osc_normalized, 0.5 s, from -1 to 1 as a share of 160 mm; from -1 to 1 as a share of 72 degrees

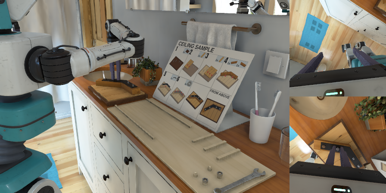R 546 -126 74, 0 0 -100, 20 -98 0, 19. L 290 300 222, 0 0 -100, 0 -100 0, 128. Base. Camera -497 -796 439, 84 41 -36, 43 -90 -1

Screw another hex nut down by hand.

[0.000, 0.000, 0.000, -0.005, 0.000, 0.803, 0.71, 0.000, 0.000, 0.000, 0.000, 0.000, 0.000, -1.00, 0.000, 0.000, 0.000]
